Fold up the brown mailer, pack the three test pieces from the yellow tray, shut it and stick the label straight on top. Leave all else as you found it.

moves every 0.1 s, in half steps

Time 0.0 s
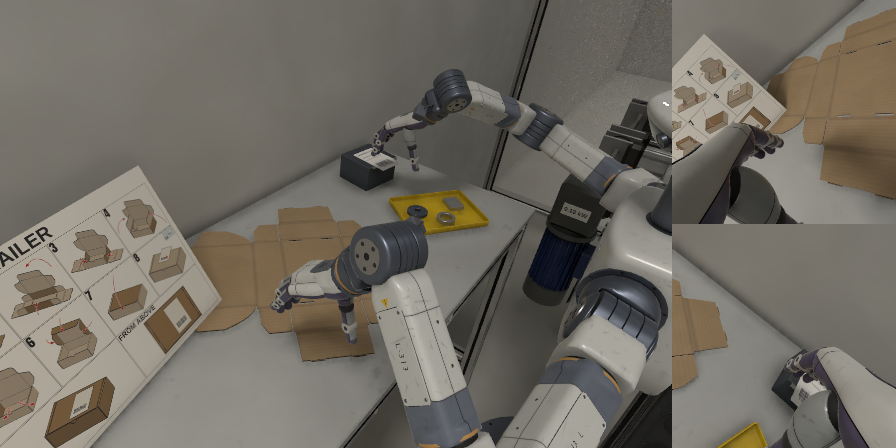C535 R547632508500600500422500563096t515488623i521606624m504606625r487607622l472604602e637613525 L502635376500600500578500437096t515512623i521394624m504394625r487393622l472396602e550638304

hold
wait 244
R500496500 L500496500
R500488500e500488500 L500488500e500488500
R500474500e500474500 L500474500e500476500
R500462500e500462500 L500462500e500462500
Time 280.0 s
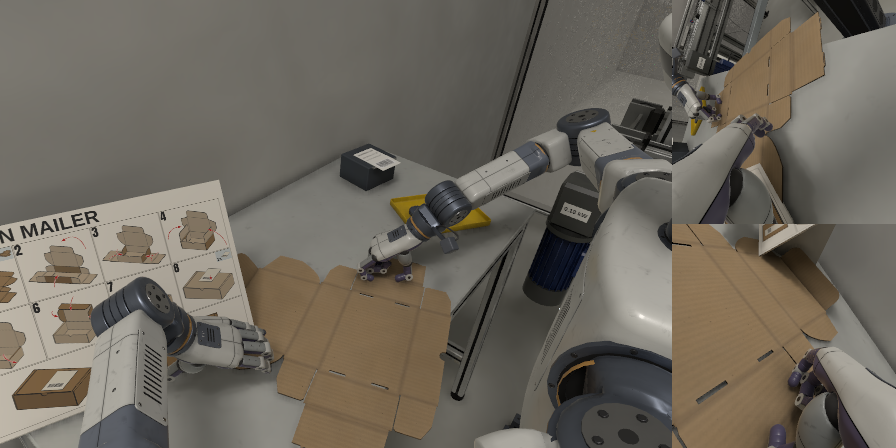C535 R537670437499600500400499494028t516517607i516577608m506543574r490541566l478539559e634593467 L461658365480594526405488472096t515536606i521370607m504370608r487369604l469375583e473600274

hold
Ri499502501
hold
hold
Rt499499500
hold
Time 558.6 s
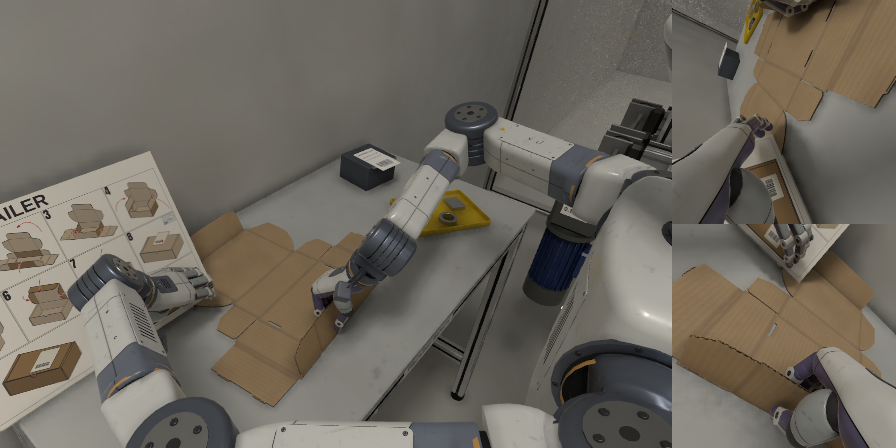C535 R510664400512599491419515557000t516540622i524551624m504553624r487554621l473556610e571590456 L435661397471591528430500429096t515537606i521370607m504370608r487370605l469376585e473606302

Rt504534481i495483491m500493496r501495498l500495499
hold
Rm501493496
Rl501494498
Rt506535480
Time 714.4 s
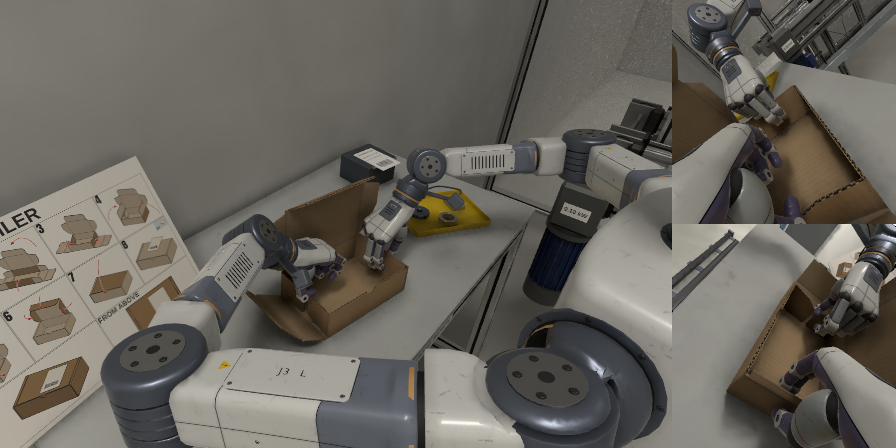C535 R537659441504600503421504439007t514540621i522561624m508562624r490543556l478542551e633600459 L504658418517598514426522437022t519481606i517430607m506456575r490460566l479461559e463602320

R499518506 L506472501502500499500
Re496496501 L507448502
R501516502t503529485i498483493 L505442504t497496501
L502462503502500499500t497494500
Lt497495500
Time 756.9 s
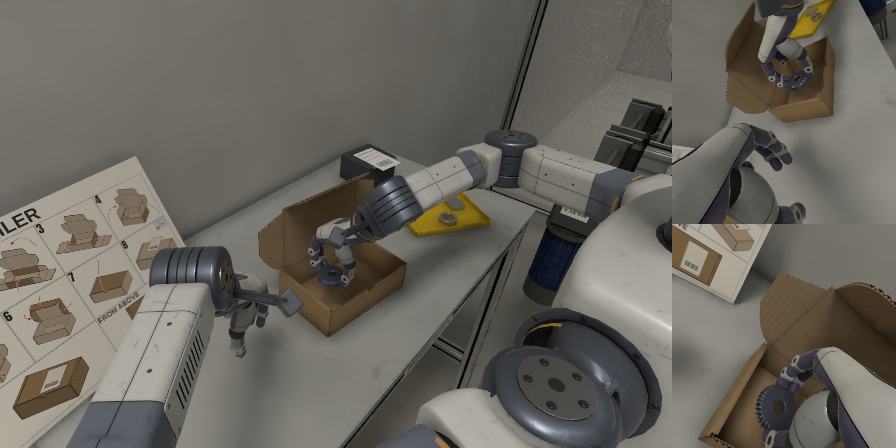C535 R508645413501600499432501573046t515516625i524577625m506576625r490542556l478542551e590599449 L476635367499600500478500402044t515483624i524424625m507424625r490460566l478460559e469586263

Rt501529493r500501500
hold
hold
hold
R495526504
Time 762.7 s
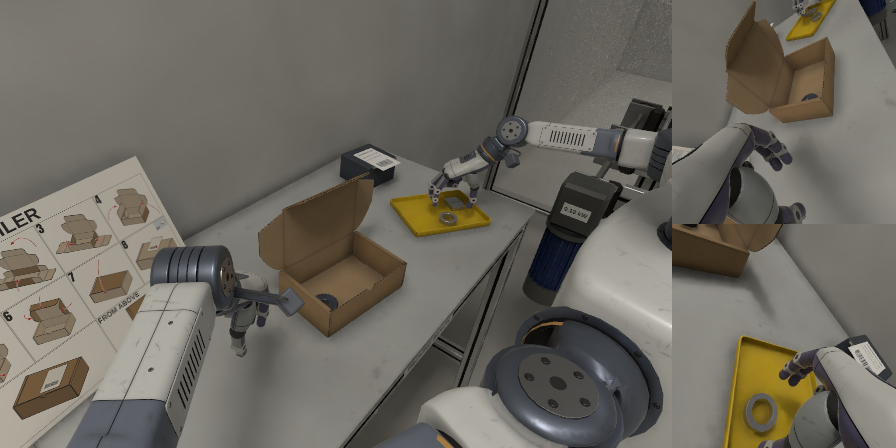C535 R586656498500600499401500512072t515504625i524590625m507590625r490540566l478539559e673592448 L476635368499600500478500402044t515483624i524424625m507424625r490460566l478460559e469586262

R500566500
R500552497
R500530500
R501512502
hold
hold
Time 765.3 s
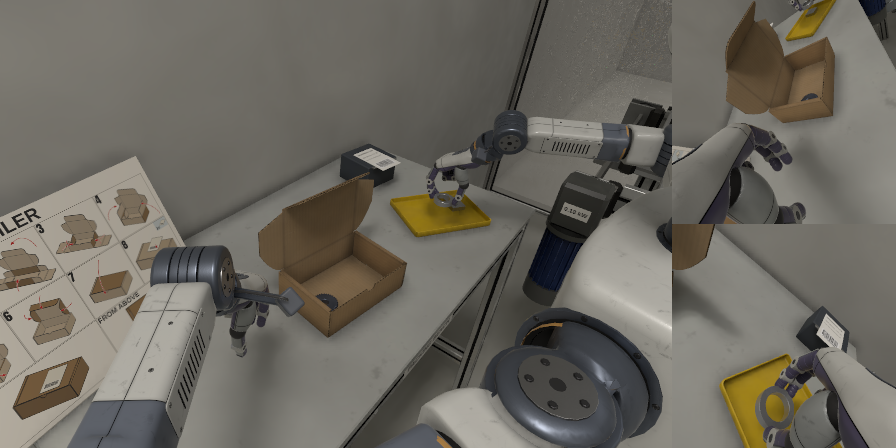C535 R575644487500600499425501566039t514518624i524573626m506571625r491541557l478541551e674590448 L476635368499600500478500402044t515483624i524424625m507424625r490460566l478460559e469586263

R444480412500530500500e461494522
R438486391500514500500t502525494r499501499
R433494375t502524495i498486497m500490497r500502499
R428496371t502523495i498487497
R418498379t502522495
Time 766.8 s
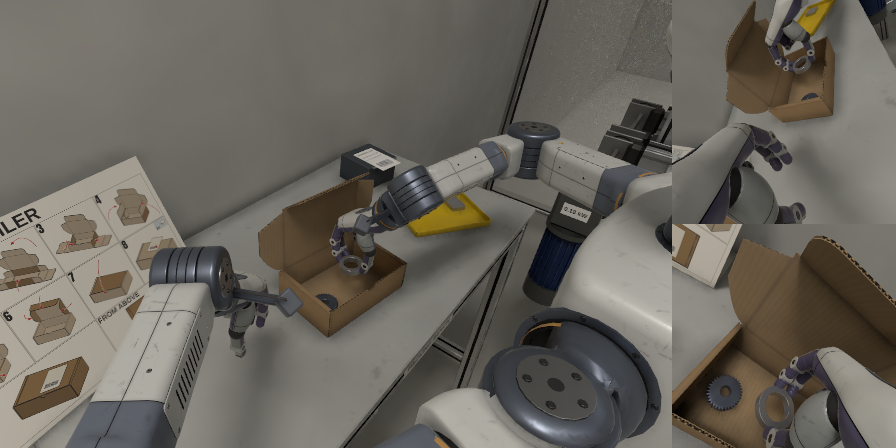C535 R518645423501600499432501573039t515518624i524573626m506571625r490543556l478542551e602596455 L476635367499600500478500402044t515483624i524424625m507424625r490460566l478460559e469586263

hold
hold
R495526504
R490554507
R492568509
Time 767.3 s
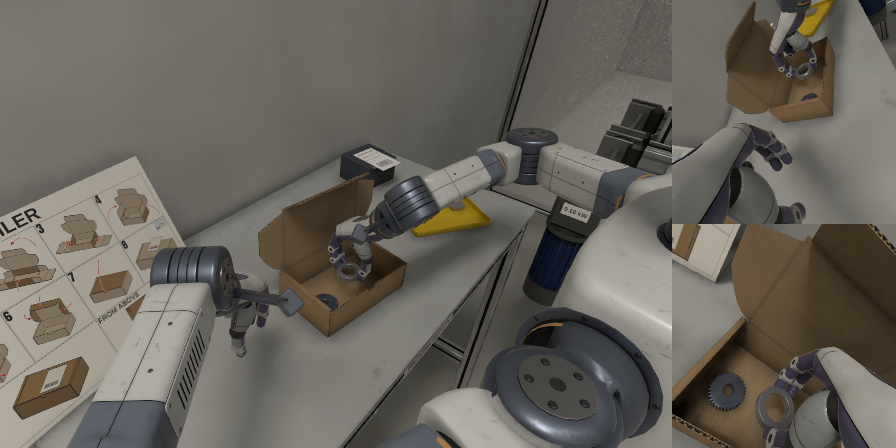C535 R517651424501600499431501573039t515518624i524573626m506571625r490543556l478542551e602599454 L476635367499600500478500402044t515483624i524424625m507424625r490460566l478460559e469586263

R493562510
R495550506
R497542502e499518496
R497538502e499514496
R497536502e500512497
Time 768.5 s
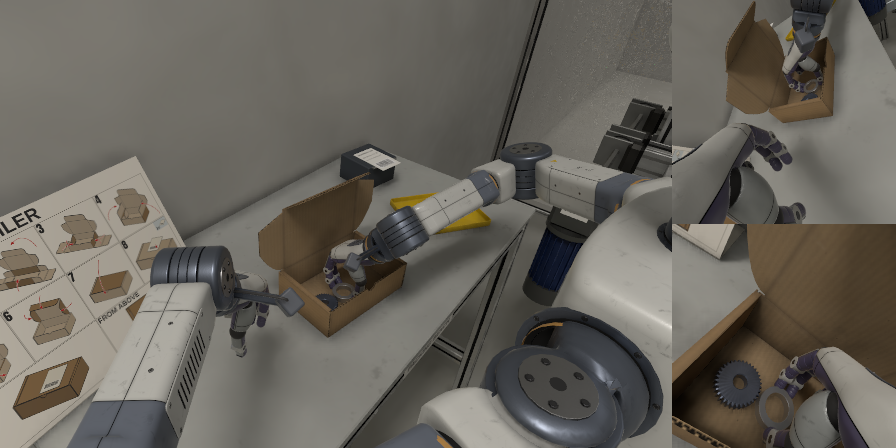C535 R516665425500600500431501573040t515517624i524573625m506571625r490543556l478542551e603607453 L476635367499600500478500402044t515483624i524424625m507424625r490460566l478460559e469586263

Rt500497500i500503500m500503500
Rt500496500i500506500m500505500
Rt501495500i500509500m500510500r500498504l500498504
Rt501498500i499509500m500507500r500499504l500499503
Ri499507500m500506500r500498507l501498506
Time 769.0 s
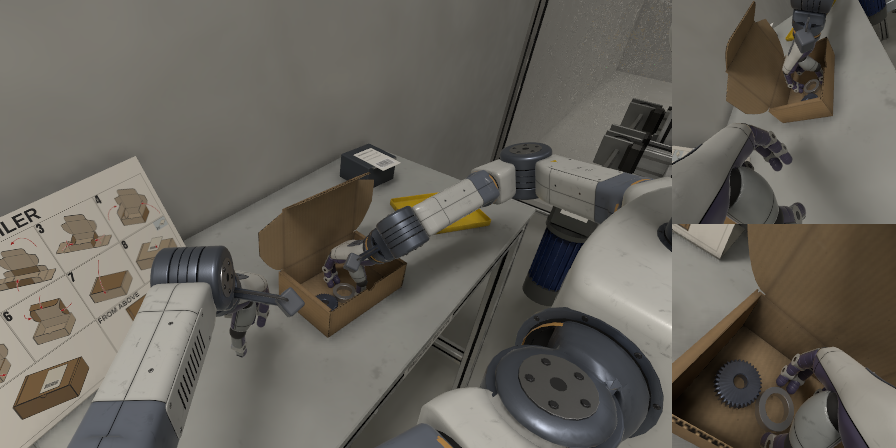C535 R516665425500600499431501573054t515511624i524580625m506579625r490541559l478541553e603607453 L476635367499600500478500402044t515483624i524424625m507424625r490460566l478460559e469586263

R500494500t500502500l500500503
R503464498r500500503l500500503
R508426494i500499500r500500502l500500502
R523400490i500497500m500499500r500500502
R541398494e527446520
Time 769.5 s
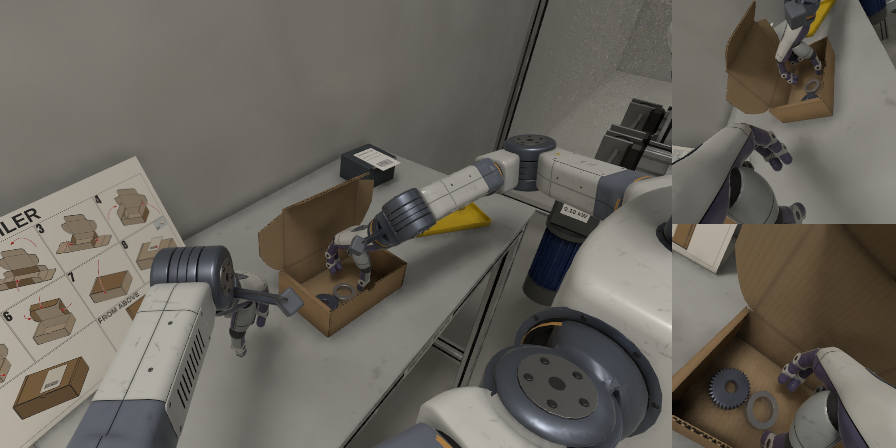C535 R518653424500600499431501573054t515513624i523583625m506582625r490541565l478540558e604601454 L476635368499600500478500402044t515483624i524424625m507424625r490460566l478460559e469586262

R572426529r500500502l501500501e569454525
R597458569e620468530
R611484594l500499501e652482523
R613492600l500499501e663482510
R612496601e664484494
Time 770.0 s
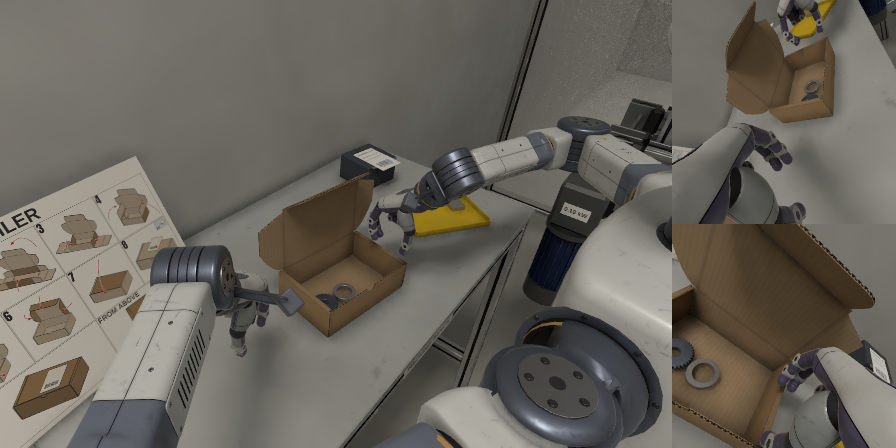C535 R540642440500600499432501573053t515513624i523581625m506581625r490541566l478539560e632594460 L476635368499600500478500402044t515483624i524424625m507424625r490460566l478460559e469586262

R608496599500498500500e657482479
R600498605500484500500
R592500611500466500500
R579502611500454500500
R565502606500448500500
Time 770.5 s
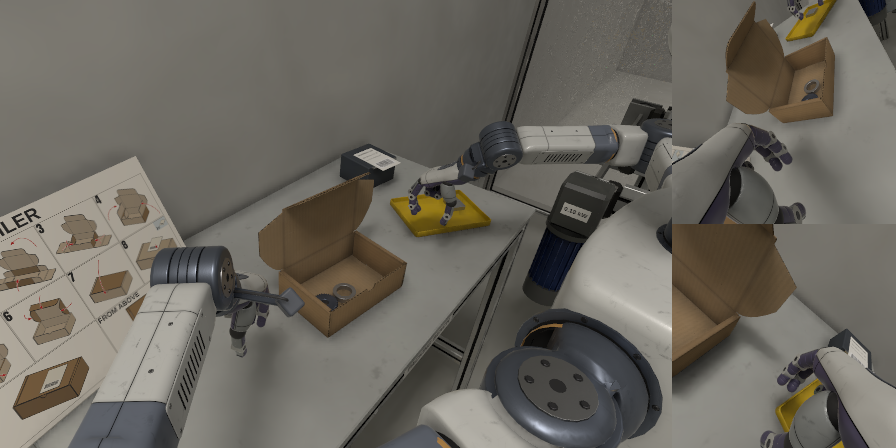C535 R564642466501600499419501558053t515513624i523581625m506581625r490541566l479539560e667590451 L476635368499600501478500402044t515483624i524424625m507424625r490460566l478460559e469586262

R558502604500444500500
R557502602500444500500
R558502604501444502500
R560502605501442502500
R561504607500440500500e461502522
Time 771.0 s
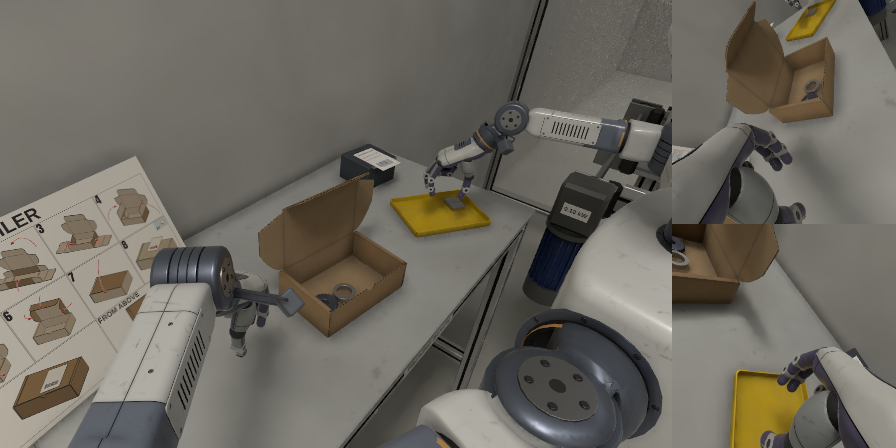C535 R580643492501600499401501515053t515513624i523581625m506581625r490541566l479539560e672590449 L476635367499600500478500402044t515483624i524424625m507424625r490460566l478460559e469586262

R557504602500444500500e446506525
R554502597501448502500e431508532
R550504585501452502500
R535502559503466500500
R515498526502484499500
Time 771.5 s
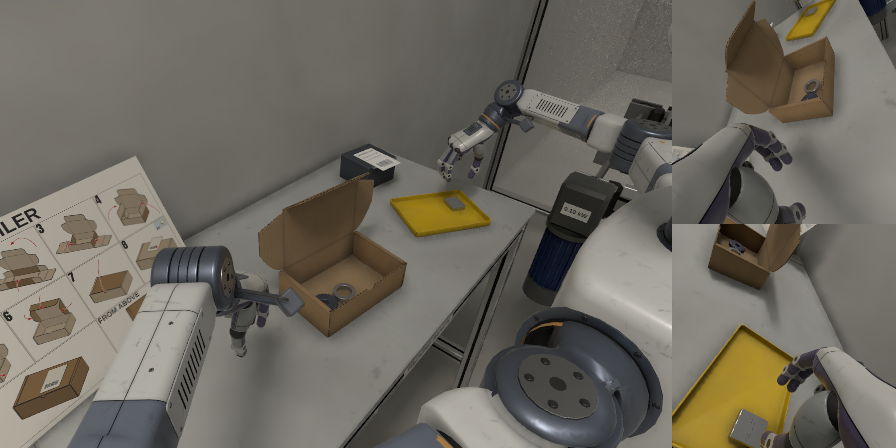C535 R592643514499600499404499473053t515513624i523581625m506581625r490541566l479539560e657592456 L476635368499600500478500402044t515483624i524424625m507424625r490460566l478460559e469586262

hold
hold
hold
R504532505500498500500t500498500i500502500m500502500
R506560508500496500500
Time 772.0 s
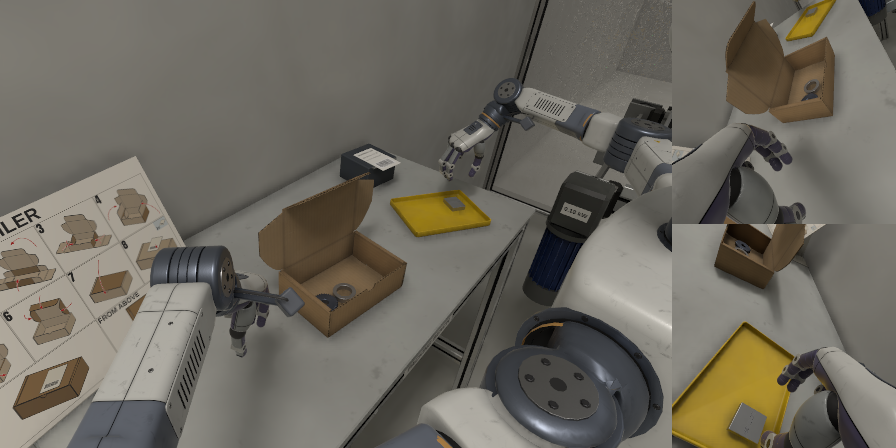C535 R593645515500600500404500471054t515513624i523581625m506581625r490541566l479539560e655593456 L476635367499600500478500402044t515483624i524424625m507424625r490460566l478460559e469586263

R509576508500496500500
R508570507500496500500
R505558504
R501546502
R500540500
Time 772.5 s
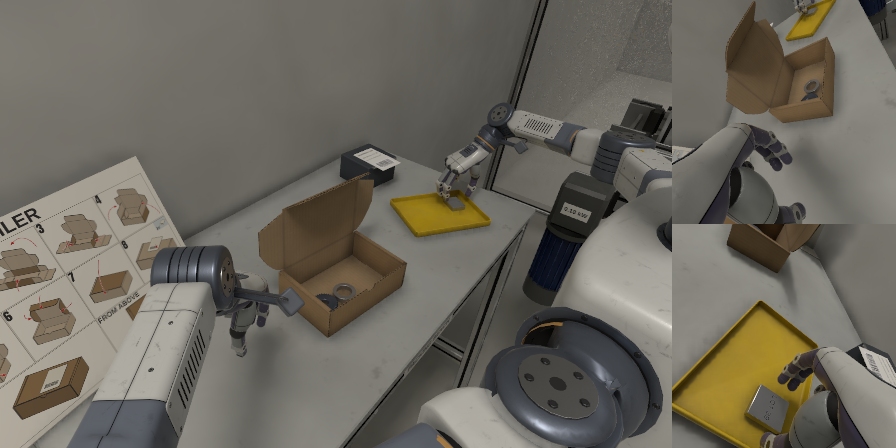C535 R594661516500600499405500468057t515511624i523583625m506583625r490541566l479539560e651599456 L476635368499600500478500402044t515483624i524424625m507424625r490460566l478460559e469586263

R499536498
R500524500
hold
hold
Rt499499500
hold
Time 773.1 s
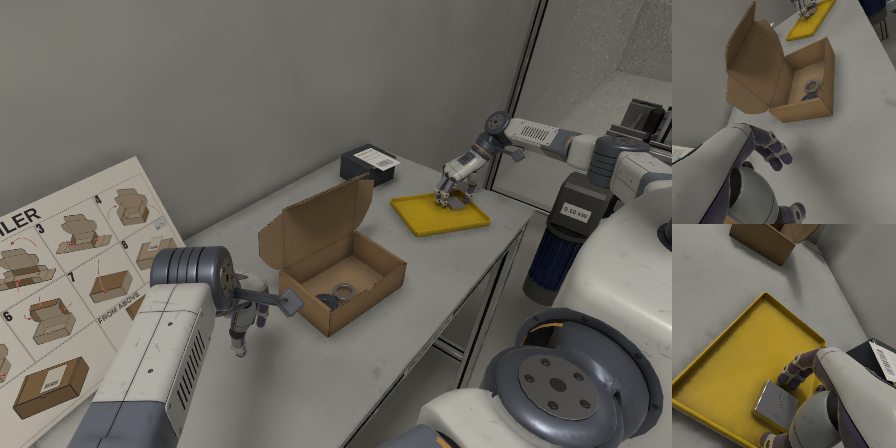C535 R594665516500600500405500468056t515512624i523583625m506583625r490541566l479539560e649602456 L476635367499600500478500402044t515483624i524424625m507424625r490460566l478460559e469586262

Rt499512500i500488500m500489500
hold
Ri500488500m500488500
R500504500t500511500i500502500m500491500
Rt501508498i500497499m500498499r500500498l500500499
Rt502519495i499491498m500494497r500500497l501500497
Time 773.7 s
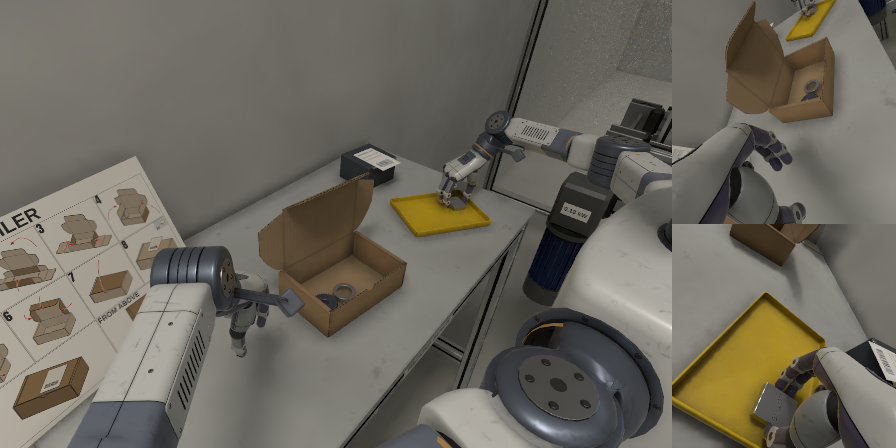C535 R594665516500600500405500469037t515520625i523573625m506572626r490541566l479539560e649601456 L476635367499600500478500402044t515483624i524424625m507424625r490460566l478460559e469586263

Rt503527491i499486497m500489495
Ri499488497r500500497l501501497
Rt502528492i499485497m499486496r500500497l501500497
Rr500500497l501500498
R499488498r500500497l500500498
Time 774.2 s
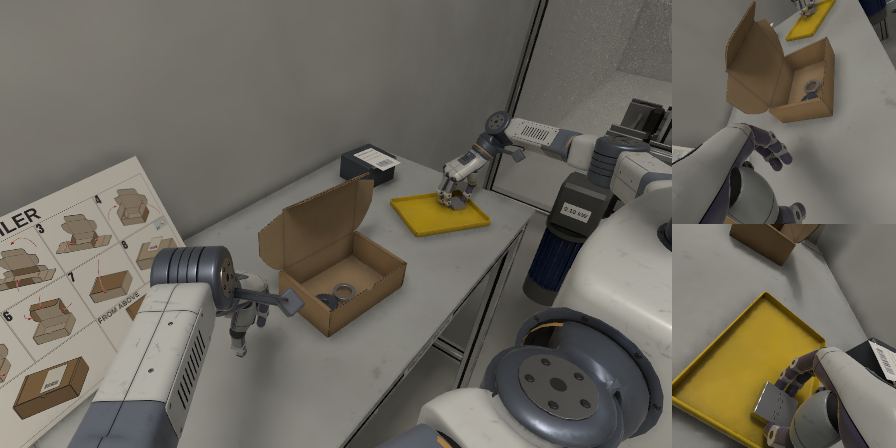C535 R594665516500600500405500469034t515522624i524571625m506571625r490540561l480539555e649602456 L476635367499600500478500402044t515483624i524424625m507424625r490460566l478460559e469586262

R500462500i498486497r500500497l500500498e511476502
R499440498500508500500
R497436492500520500500r500501497l500501498
R491448482500536500500
R488462477500552500500
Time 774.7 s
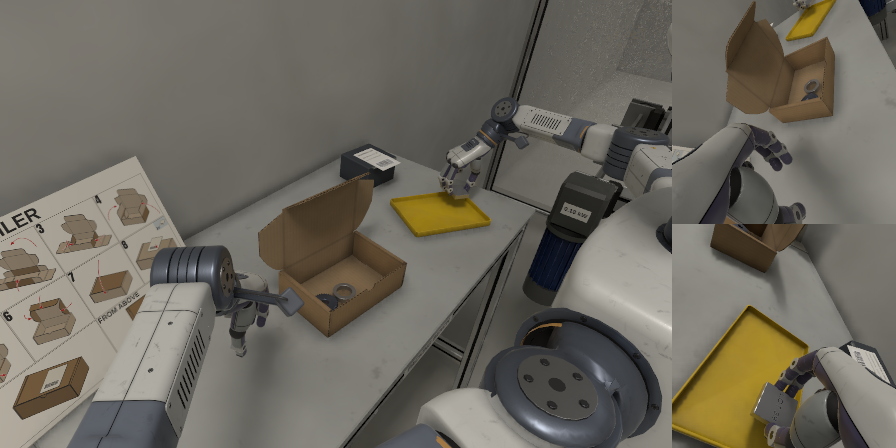C535 R593654515501600499402501481034t515522624i523571626m506571625r490541557l479540552e658596455 L476635368499600500478500402044t515483624i524424625m507424625r490460566l478460559e469586262

R485472471500564500500
R485474471501566502500i499486496r499501499l500501499
R484472469501568502500
R484474469500568500500
R484476469498568501500
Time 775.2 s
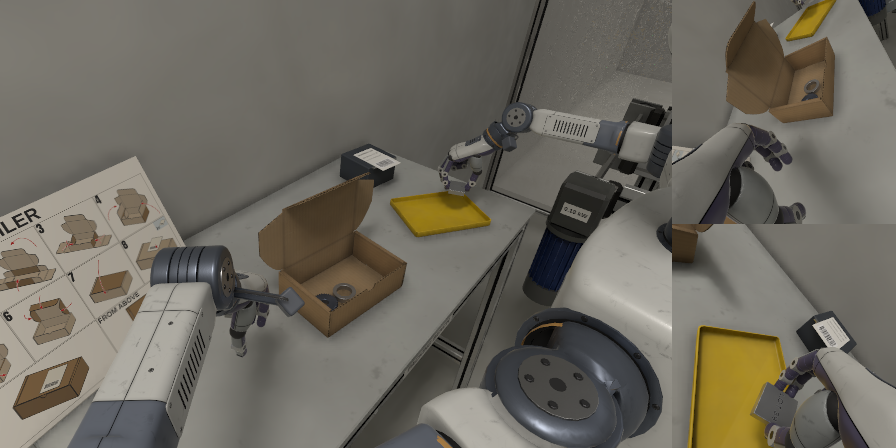C535 R590648508501600500407501536034t515522624i524571625m506571625r490542556l478541551e674590448 L476635368499600500478500402044t515483624i524424625m507424625r490460566l478460559e469586262

R483476470498568501500
R476478458500558500500
R462482436500544500500e501486502
R445488411500526500500
R432490391
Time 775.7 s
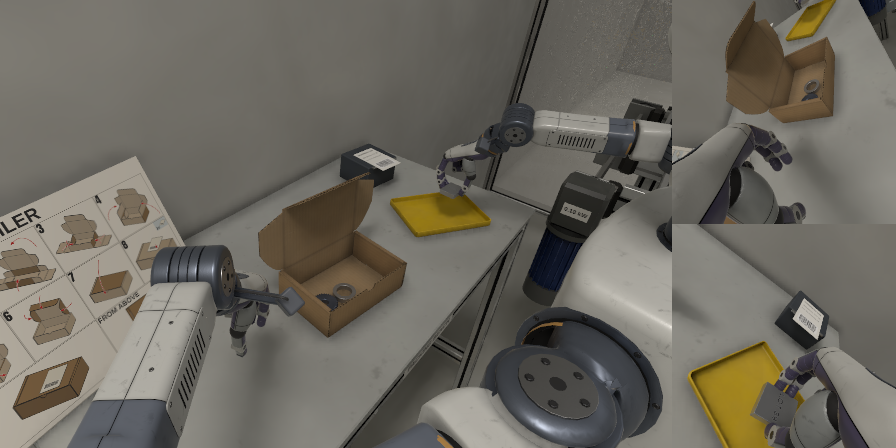C535 R582643494500600500431500572034t514522624i524571625m506571625r490542556l478541551e676588447 L476635368499600500478500402044t515483624i524424625m507424625r490460566l478460559e469586263

R424496377
R423496375
R423496375
R425494374
R417496380e399502539
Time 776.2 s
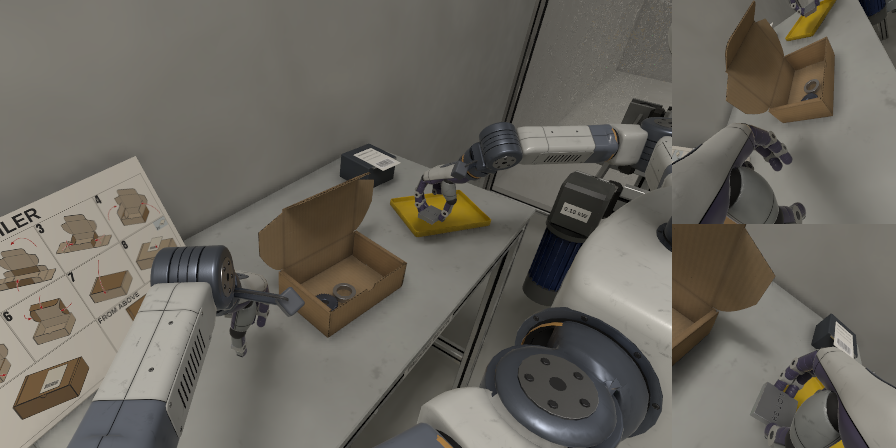C535 R563642463500600500431500573034t514522624i524571625m506571625r490542556l478541551e663590453 L476635368499600500478500402044t515483624i524424625m507424625r490460566l478460559e469586263

R407500390
R396504398
R391506402
R394508412
R400512430e365514494
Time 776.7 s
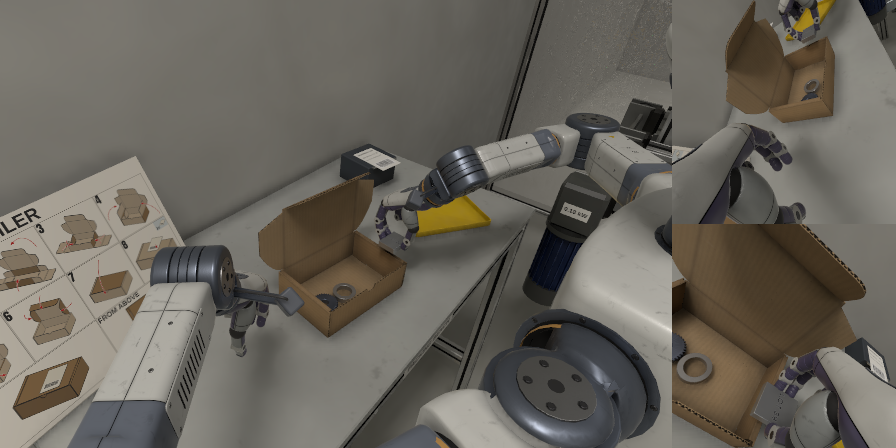C535 R538643438501600499431501573034t514522624i524571625m506571625r490542556l478541551e629593460 L476635368499600500478500402044t515483624i524424625m507424625r490460566l478460559e469586263

R426512455e404508490
R462506479e452500493
hold
hold
hold
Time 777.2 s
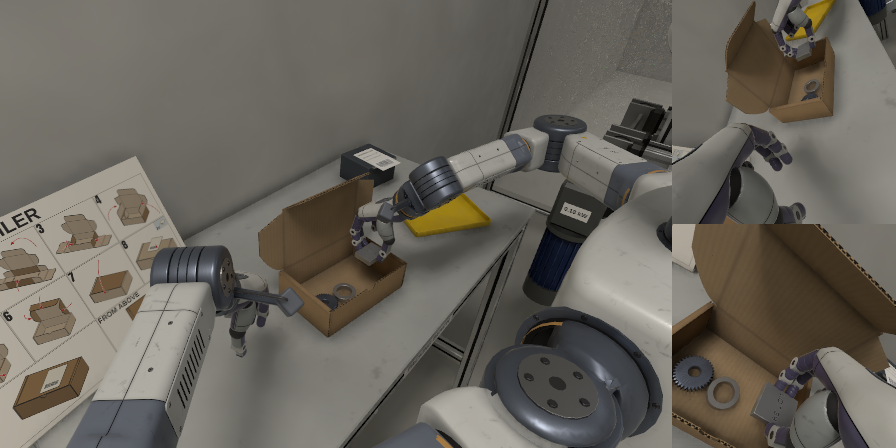C535 R528645432501600499431501573034t514522624i524571625m506571625r490542556l478541551e616594459 L476635368499600500478500402044t515483624i524424625m507424625r490460566l478460559e469586263

R496526505
R493554508
R492568509500502500500
R492560509
R495550506e496522495
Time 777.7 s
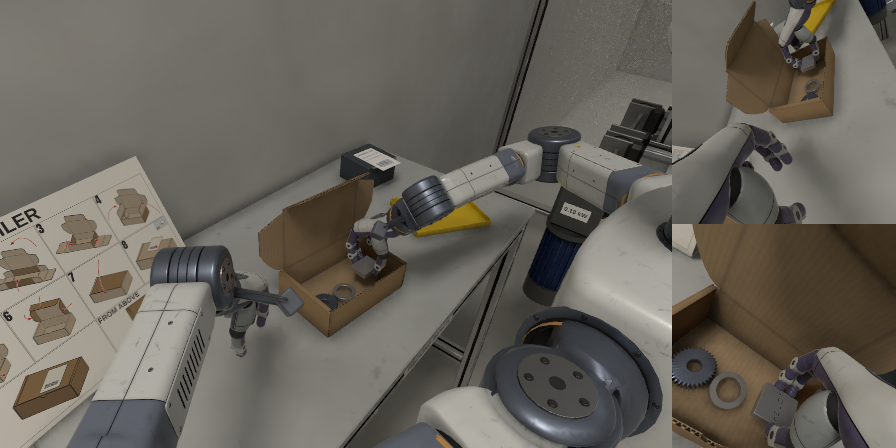C535 R526656434501600499432501573034t514522624i524571625m506571625r490542556l478541551e616600458 L476635368499600500478500402044t515483624i524424625m507424625r490460566l478460559e469586262

R497542502e498516497
R497538502
R497536502
R500522503
hold
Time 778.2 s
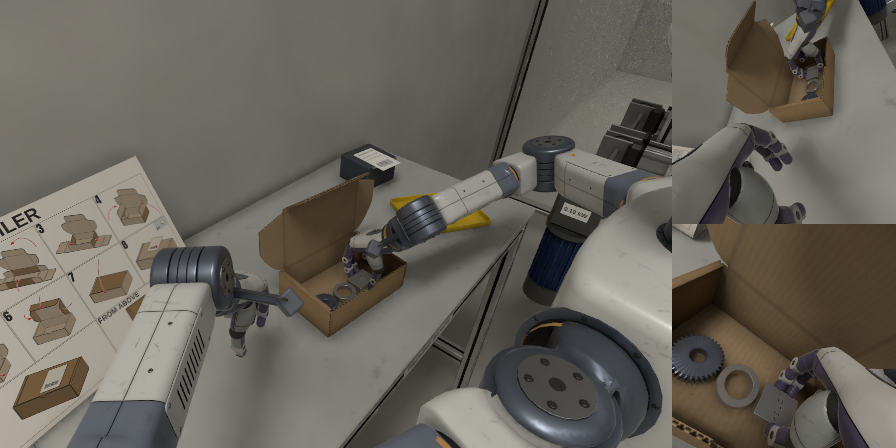C535 R525665435501600500432501573034t514521624i524570625m506571625r490542556l478541551e615604457 L476635367499600500478500402044t515483624i524424625m507424625r490460566l478460559e469586262

hold
Rt502521495i498489498m500490497r500501500 L525502516502498506500
R503496500t501507499i499496499m500496499 L548504534502498513500
R505464496t500499500i500501500m500501500r500499500 L564504545502500516500
R509426496t500497500i501503500m500503500r500499500 L562504546502500516500
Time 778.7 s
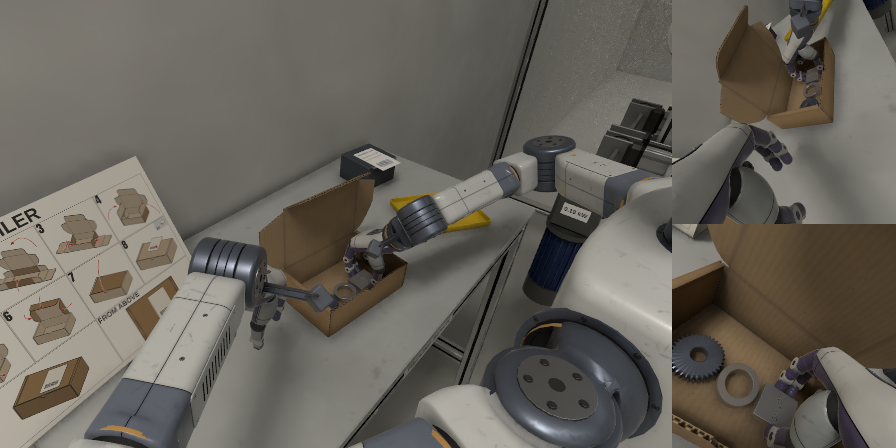C535 R526663434501600499432501573037t515520624i523571625m506571625r490542556l478541551e615603457 L483636373493600501479500402044t515483624i524424625m507424625r490460566l478460559e466586268

R521398492t500496500i501505500m500505500e518442514 L561506544503502518500e475494564
R538392487t500494500i500507500m500507500r500500503l500500503 L557510542506506518500
R545388486t500496500i500505500m500505500r500499503l500499503 L545514543507516520500
R546390488501498502500r500499507l501498506 L532522546508524521500
R536400495504496512500l500499504 L526526548508530521500
